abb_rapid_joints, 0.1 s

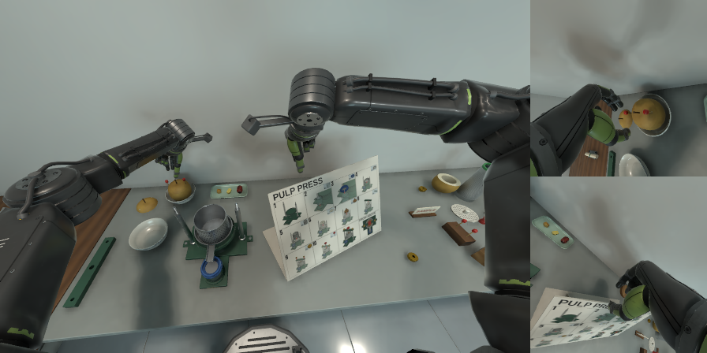R joints 112 34 -92 112 75 -94 72, 471 -123 329, -5 -20 -98, 100 0 -5, 19, tips 15 23 124, 15 70 126, 6 44 74, -10 40 66, -22 39 60. L joints 86 25 -91 56 47 -87 63, 653 308 171, -20 26 -94, -81 -59 1, 44, tips 15 -18 125, 24 -76 125, 6 -76 125, -10 -40 66, -21 -39 60. Torso joints 451. Base. Camera 107 -5 625, 73 -6 -68, -8 -100 0
T_ROB_R: MoveAbsJ [112.1,34.4,-92.5,112.4,74.7,-94.5,71.9], vmax, fine, tool0;
T_ROB_R: g_MoveTo 18.7;
T_ROB_R: Set_thumb [14.7,23.1,124.5];
T_ROB_R: Set_index [15.1,70.0,125.6];
T_ROB_R: Set_middle [6.3,43.6,74.2];
T_ROB_R: Set_ring [-9.7,40.4,66.2];
T_ROB_R: Set_little [-21.7,39.4,59.8];
T_ROB_L: MoveAbsJ [85.6,25.4,-90.6,56.0,47.1,-87.1,63.1], vmax, fine, tool0;
T_ROB_L: g_MoveTo 43.7;
T_ROB_L: Set_thumb [15.0,-17.6,124.7];
T_ROB_L: Set_index [23.8,-76.2,125.5];
T_ROB_L: Set_middle [6.4,-76.3,125.3];
T_ROB_L: Set_ring [-9.8,-40.1,65.9];
T_ROB_L: Set_little [-20.9,-39.4,59.9];
Set_torso [450.5];
Set_base [0.0,0.0,0.0];

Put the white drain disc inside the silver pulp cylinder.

T_ROB_R: MoveAbsJ [112.1,34.5,-92.5,112.4,74.7,-94.4,71.9], vmax, fine, tool0;
T_ROB_R: g_MoveTo 18.8;
T_ROB_R: Set_thumb [14.6,23.7,124.8];
T_ROB_R: Set_index [14.7,70.6,125.9];
T_ROB_R: Set_middle [6.3,43.6,74.1];
T_ROB_R: Set_ring [-9.7,40.6,66.1];
T_ROB_R: Set_little [-21.5,39.4,59.9];
T_ROB_L: MoveAbsJ [85.6,25.4,-90.6,56.1,47.1,-87.1,63.2], vmax, fine, tool0;
T_ROB_L: Set_thumb [14.9,-17.5,124.7];
T_ROB_L: Set_index [23.8,-76.1,125.6];
T_ROB_L: Set_middle [6.4,-76.2,125.4];
T_ROB_L: Set_ring [-9.8,-40.1,65.7];
T_ROB_L: Set_little [-20.6,-39.4,60.1];
Set_base [-0.1,-38.6,0.0];
